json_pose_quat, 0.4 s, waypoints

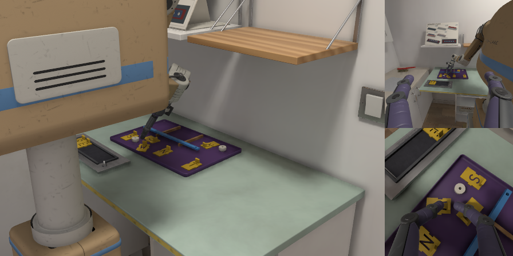R 362 -469 49, 38 32 -87, 63 -78 -1, 17, tips 0 -17 146, 0 16 147. L 250 232 444, 12 -99 -7, -99 -12 2, 126, tips 0 75 146, 0 -74 147. Base. Camera -781 311 614, 70 -61 -37, -66 -75 -1
{"right": {"position": [0.362, -0.469, 0.049], "rotation": [0.088, -0.911, -0.321, -0.242], "gripper": 0.017, "thumb": [0.000, -0.017, 0.146], "index": [0.000, 0.016, 0.147]}, "left": {"position": [0.250, 0.232, 0.444], "rotation": [0.456, 0.552, -0.480, 0.507], "gripper": 0.126, "thumb": [0.000, 0.075, 0.146], "index": [0.000, -0.074, 0.147]}, "base": [0.000, 0.000, 0.000]}

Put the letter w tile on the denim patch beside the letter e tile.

{"right": {"position": [0.363, -0.468, 0.024], "gripper": 0.016}, "left": {"position": [0.249, 0.232, 0.445]}}
